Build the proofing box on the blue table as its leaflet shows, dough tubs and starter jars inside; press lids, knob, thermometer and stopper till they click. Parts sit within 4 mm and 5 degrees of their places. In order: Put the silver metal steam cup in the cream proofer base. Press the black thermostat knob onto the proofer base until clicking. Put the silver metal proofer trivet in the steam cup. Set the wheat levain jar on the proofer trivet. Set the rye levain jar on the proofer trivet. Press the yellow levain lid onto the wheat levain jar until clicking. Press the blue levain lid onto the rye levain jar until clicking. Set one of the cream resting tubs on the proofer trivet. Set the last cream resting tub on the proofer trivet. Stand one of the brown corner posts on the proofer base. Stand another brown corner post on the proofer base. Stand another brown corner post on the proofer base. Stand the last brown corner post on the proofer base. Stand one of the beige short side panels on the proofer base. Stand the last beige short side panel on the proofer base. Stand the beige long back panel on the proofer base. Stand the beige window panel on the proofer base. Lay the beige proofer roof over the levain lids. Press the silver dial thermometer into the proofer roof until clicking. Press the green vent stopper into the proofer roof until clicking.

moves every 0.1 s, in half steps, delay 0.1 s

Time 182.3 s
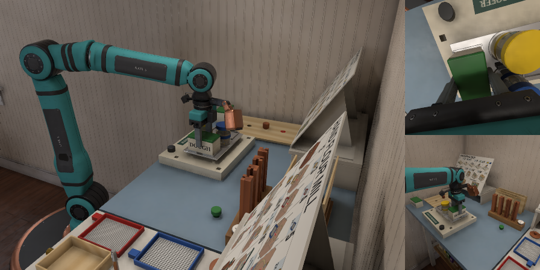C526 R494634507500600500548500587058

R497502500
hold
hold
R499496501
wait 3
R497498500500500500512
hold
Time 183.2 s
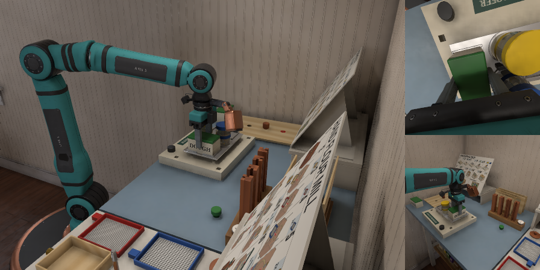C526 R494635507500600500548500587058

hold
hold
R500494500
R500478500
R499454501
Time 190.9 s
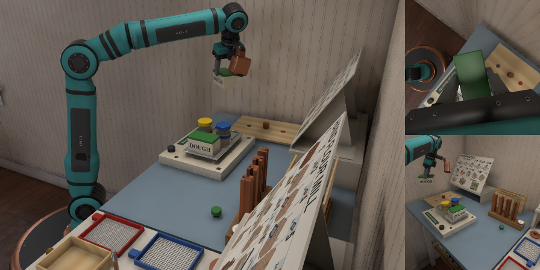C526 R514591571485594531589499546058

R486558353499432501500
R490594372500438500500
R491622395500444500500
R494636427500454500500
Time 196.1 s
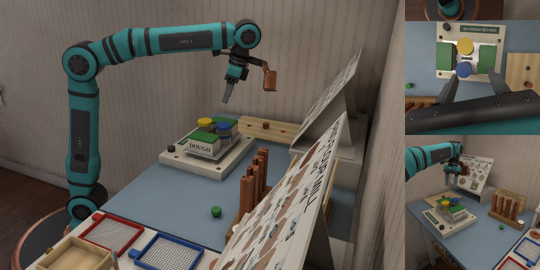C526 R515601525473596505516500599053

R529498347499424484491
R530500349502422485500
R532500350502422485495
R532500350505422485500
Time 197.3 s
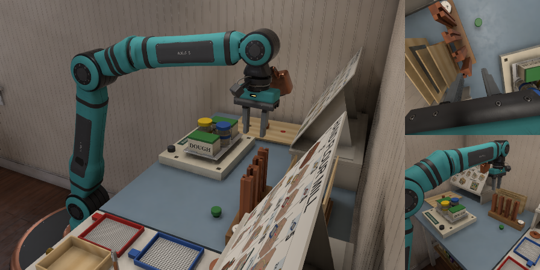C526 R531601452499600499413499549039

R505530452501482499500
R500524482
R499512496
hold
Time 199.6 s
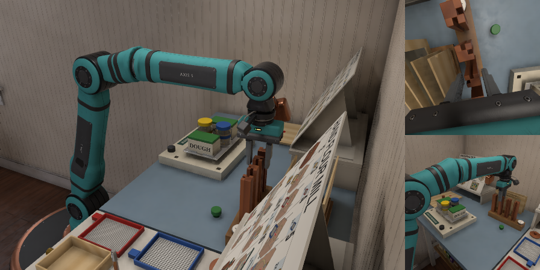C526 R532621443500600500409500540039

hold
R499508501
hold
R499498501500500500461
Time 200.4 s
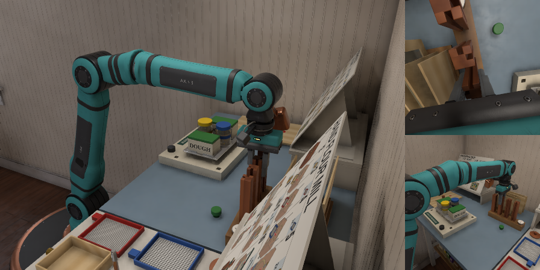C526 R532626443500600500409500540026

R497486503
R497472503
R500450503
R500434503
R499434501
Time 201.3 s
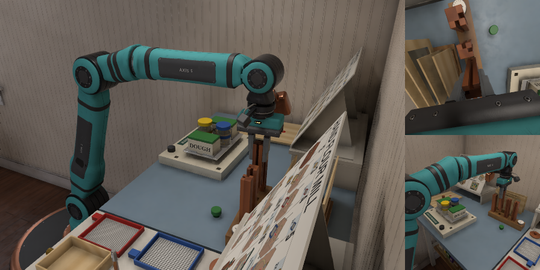C526 R532614443500600500409500540026

hold
hold
R497478503
R493456507
R478424517
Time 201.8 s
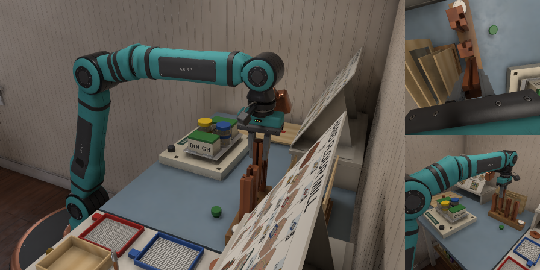C526 R532613443500600500409500540026

R462402532
R435392556500502500500
R413396576
R393410594500502500500
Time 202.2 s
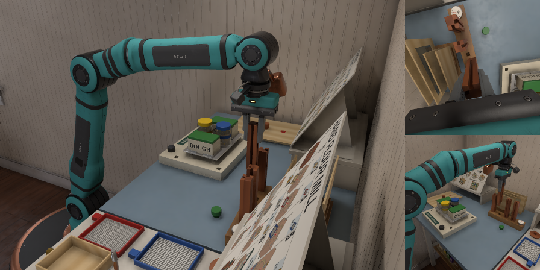C526 R527599447500600500409500541026

R384426605500502500500
R382442614500502500500
R386454624500504500500
R394464633
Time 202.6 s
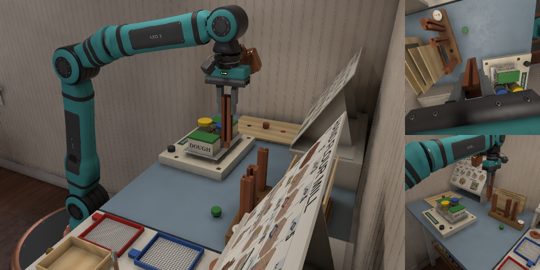C526 R509586463500600500409500542026

R402470642501504501500
R417478650503504500500
R432482658
R452488665503504500500
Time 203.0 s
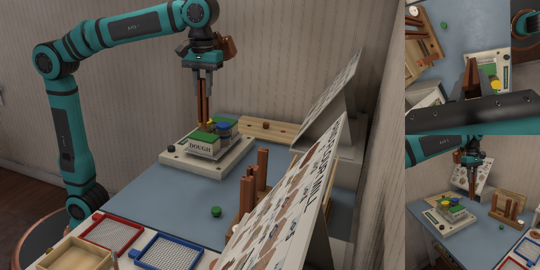C526 R493581486500600499410500544026

R471494671
R493500671501504501500
R510508672
R524518670501504499500
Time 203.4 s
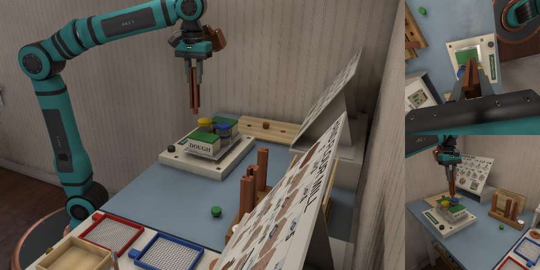C526 R487580512500600499411500545026

R535530667
R543548661
R547566651503502500500
R547592636
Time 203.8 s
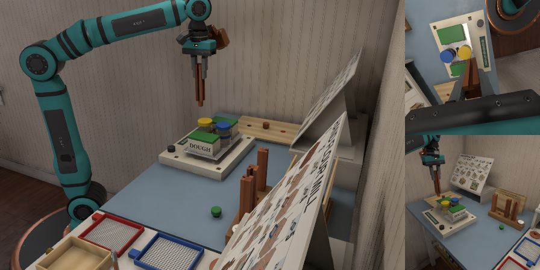C526 R492585539500600499412501547026

R542612615503502500500
R531626585
R521628556501502499500
R511610530
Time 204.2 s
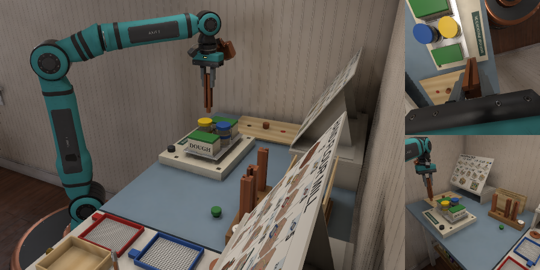C526 R499601559499600499412500548026

R505584512
R501550504
hold
hold
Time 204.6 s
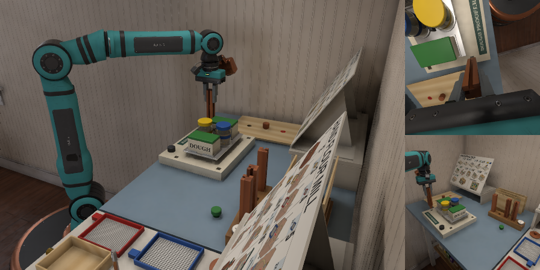C526 R501617563500600500412500548026

R499500499
hold
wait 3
R499498496
hold
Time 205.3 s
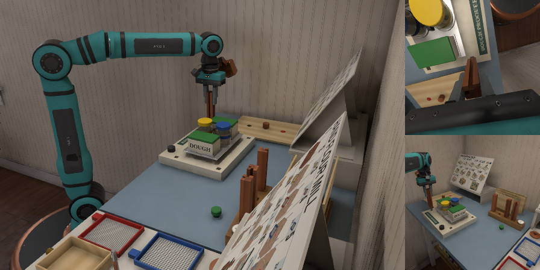C526 R501618563500600500412500548026

hold
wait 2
R496500498
R494502497
R494506497
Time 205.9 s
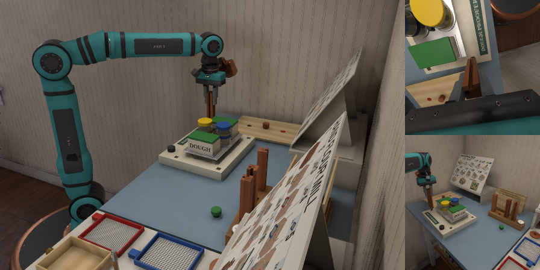C526 R501619562500600500412500548026

R497510497
R499512499
R499512499
R499512499
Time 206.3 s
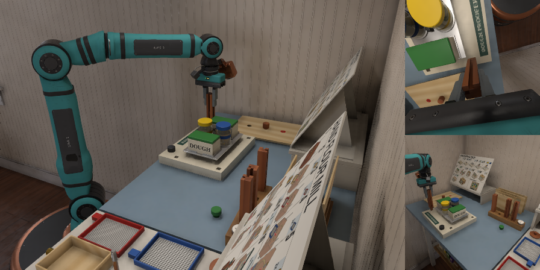C526 R501620562500600500412500548026

R497512500
R499514499
R499514499
R499514499
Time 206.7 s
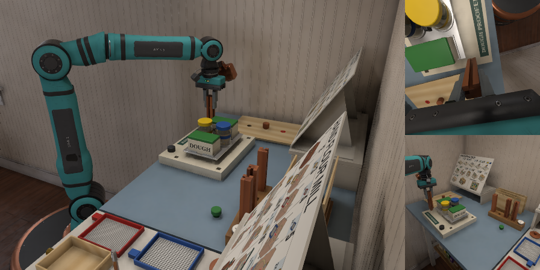C526 R501623562500600500412500548026

R497512497
R496512498
R496510498
hold
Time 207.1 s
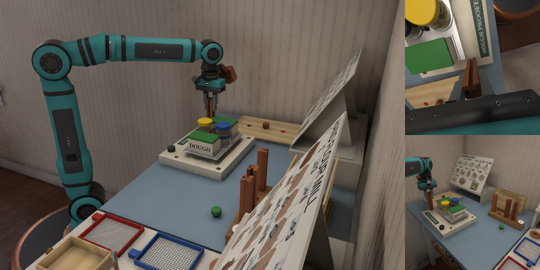C526 R501625562500600500412500548026

R499502499
hold
hold
R499500499500500500512
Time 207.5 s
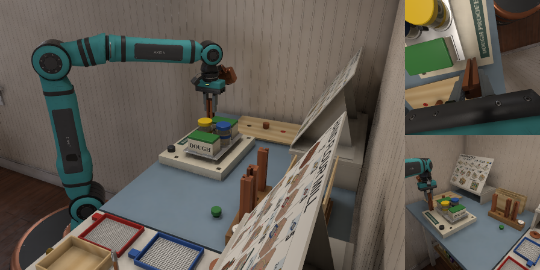C526 R501626562500600500412500548026

hold
hold
hold
R497490500
R497472500
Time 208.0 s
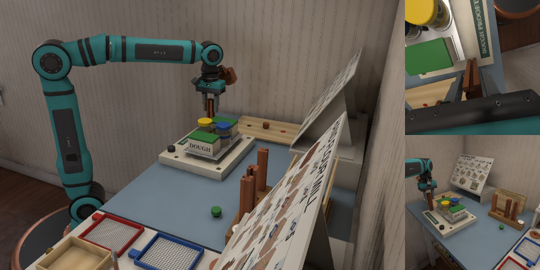C526 R501626562500600500412500548038

R497444497
R497408497
R498386489
R502382469
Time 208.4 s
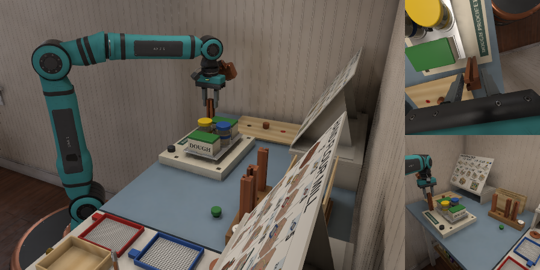C526 R501619562500600500412500548038

R508398437
R515432395500498500500
R521462362
R525484340500496500500
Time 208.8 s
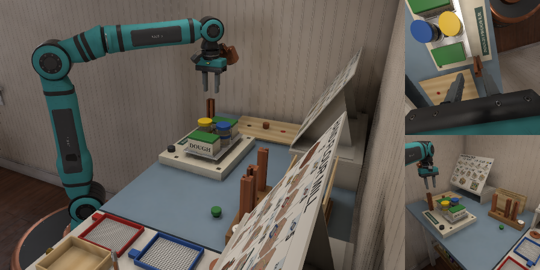C526 R502603554500600500412500548038

R527494327
R528496322497496500500
R529498320497496500500
R530498322497496500500
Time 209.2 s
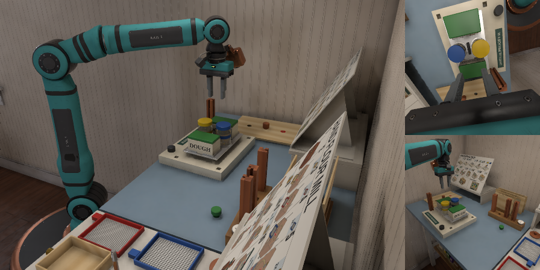C526 R507601527500600501411499546038

R532500320497496500500
R532500320497496500500
R535500321497494500500
R535500321
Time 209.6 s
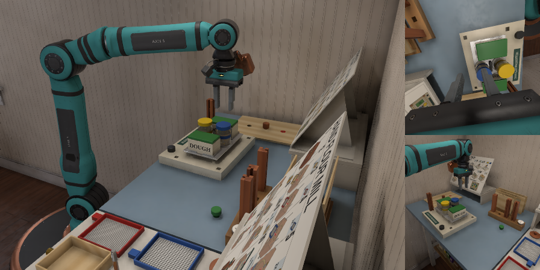C526 R512600499500600501410500544038

R536500322497496500500
R536500322497496500500
R536500322497496500500
R536500322497496500500
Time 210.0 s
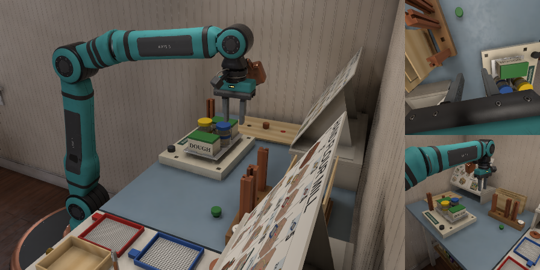C526 R518600470500600501409500542038

R533502328
R532504342499498501500
R525510370499498501500
R517526412
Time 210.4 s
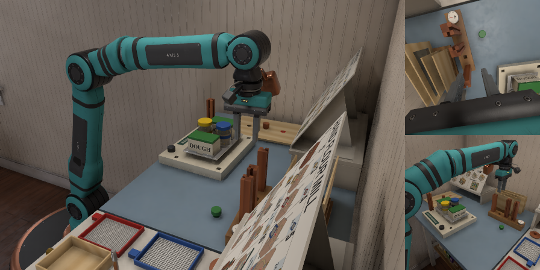C526 R524601442500600501409500540038

R507534454
R502526485
hold
hold
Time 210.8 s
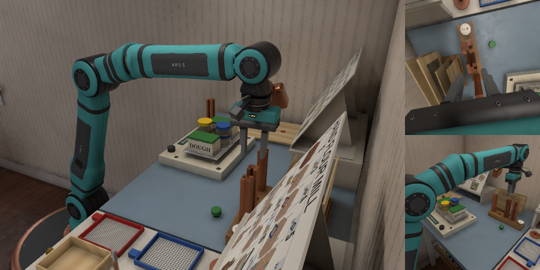C526 R527605431500600501408499540038

hold
R499498501
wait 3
R498496504
hold
hold
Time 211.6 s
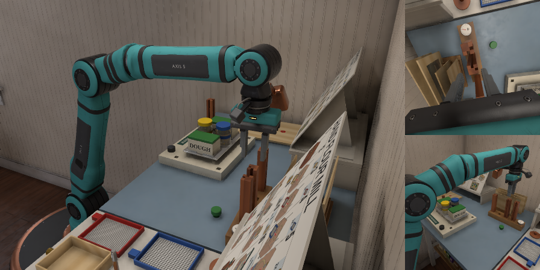C526 R527606431500600500408500540038

hold
R498512504
R498530504
R498558504
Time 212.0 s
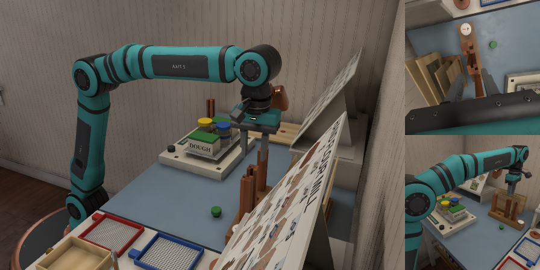C526 R527608431500600500408500540038

R499576501
R497582503
R497574503
R497556503
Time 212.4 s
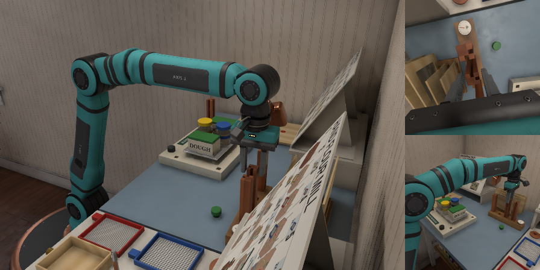C526 R527619431500600500408499540038

R499538501
R499520501
hold
hold
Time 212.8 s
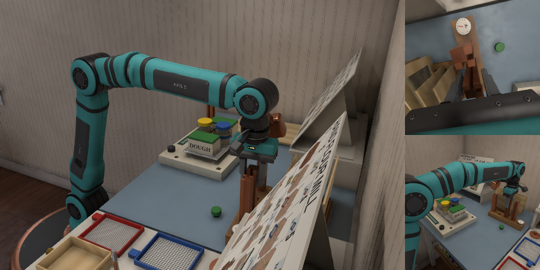C526 R527626431500600500408500540038

R497498503499500499462
hold
hold
hold
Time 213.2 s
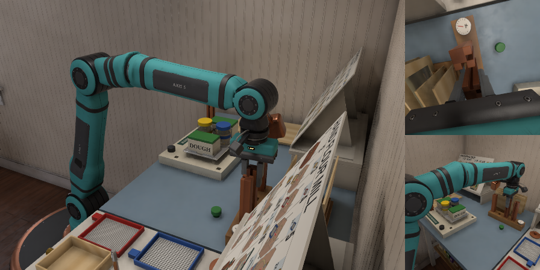C526 R527626431500600500408500540026

R499494501
R499484501
R499472501
R498450504
R498434504
